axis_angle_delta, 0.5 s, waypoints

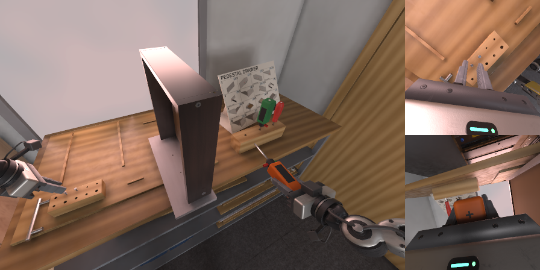R 378 -295 99, 89 23 -39, -25 97 0, 42. L 427 419 93, 26 -22 -94, -65 -76 0, 22. Base. Camera 124 -9 540, 75 -8 -66, -10 -99 0

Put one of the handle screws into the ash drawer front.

right position: 0.0 0.0 0.1; rotation: 0.19 -0.98 0.06 0.2; gripper: 3.2
left position: -0.2 0.0 -2.5; rotation: 0.69 -0.63 0.36 0.2
base: 0.0 0.0 0.0
